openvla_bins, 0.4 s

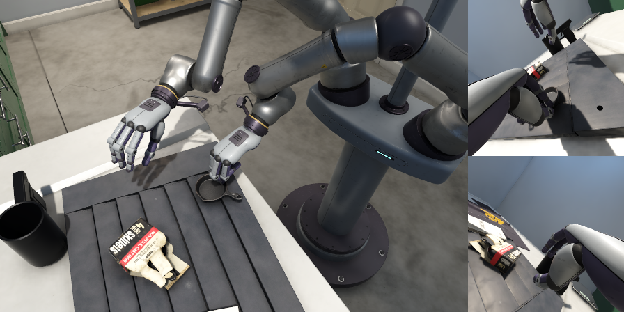R -221 13 758, -31 92 24, -37 11 -92, 50, tips 17 18 137, 25 84 138, 6 84 138, -15 86 134. L -35 53 866, -21 77 61, 70 -32 64, 0, tips 17 -40 136, 23 -55 137, 5 -54 136, -11 -28 80. Camera 745, 1 -64 -77

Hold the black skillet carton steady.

128 128 128 128 128 128 121 128 128 128 128 128 128 128 128 128 128 128 128 128 127 126 120 121 133 0 128 128 128 128 128 128 128 128 129 128 128 123
